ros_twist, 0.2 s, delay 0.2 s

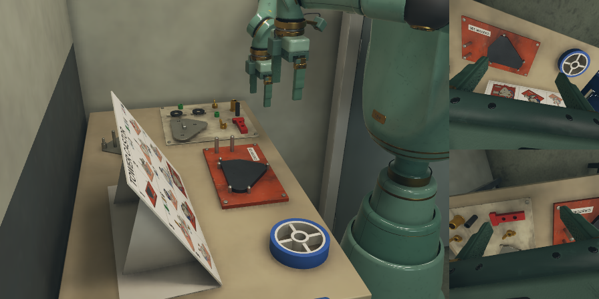R 412 -240 129, 0 0 -100, 0 100 0, 110. L 468 64 275, 0 0 -100, 0 100 0, 110. Base. Camera 879 945 625, -25 -84 -47, -96 29 0

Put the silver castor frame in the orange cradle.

right_twist: {linear: {x: 0.000, y: 0.000, z: 0.000}, angular: {x: 0.00, y: 0.00, z: 0.00}}
right_gripper: {position: 0.110}
left_twist: {linear: {x: 0.000, y: 0.000, z: 0.000}, angular: {x: 0.00, y: 0.00, z: 0.00}}
left_gripper: {position: 0.110}
cmd_vel: {linear: {x: 0.089, y: 0.016}, angular: {z: 0.11}}
